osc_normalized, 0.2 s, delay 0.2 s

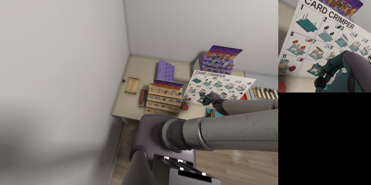R 331 -233 209, 0 1 -100, 91 -41 0, 18, tips 15 28 125, 23 62 126, 6 60 125, -10 43 57, -21 41 52. Base. Camera 1 164 880, 42 8 -90, 19 -98 0

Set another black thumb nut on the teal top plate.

[-0.127, -0.259, -0.073, 0.001, -0.006, -0.149, 0.95, 0.000, 0.000, 0.000, 0.000, 0.000, 0.000, 0.000, 0.000, 0.000, 0.000, 0.000, 0.000, 0.000, 0.000, 0.000, 0.000, 0.000, 0.000]
